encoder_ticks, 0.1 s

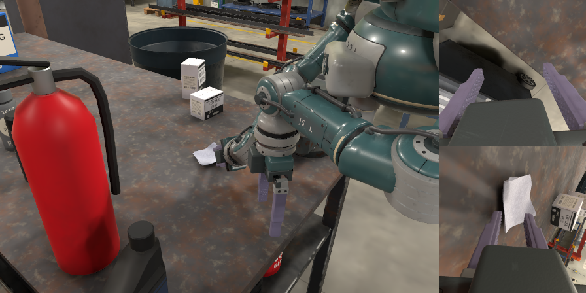R joints 43 3 -76 60 4 -113 40, 365 -204 912, 20 -79 -58, 14 -56 82, 30. L joints 71 39 -78 110 76 -94 69, 317 135 1011, 0 0 -100, 0 -100 0, 80. Torso joints 667. Camera 467 591 1440, -11 -84 -53, -99 13 1
2543,2087,1182,2732,2092,762,2499,30,2860,2495,1156,3297,2917,974,2828,80,667

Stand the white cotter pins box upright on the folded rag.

2599,2084,1112,2773,2215,745,2556,30,2861,2494,1157,3296,2918,973,2828,80,667
